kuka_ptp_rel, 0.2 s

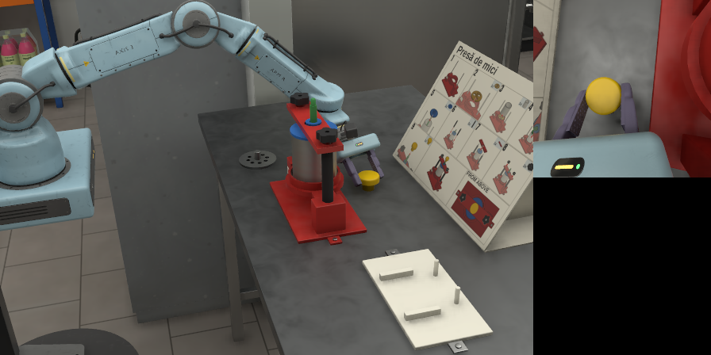R joints -4 70 -18 65 -57 47 -85, 751 -184 20, 20 -69 -69, -96 -27 -1, 47. Torso joints 530. Base. Camera 322 -1424 736, 16 87 -47, 98 -21 -5

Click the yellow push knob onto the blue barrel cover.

GRIP(36.2)
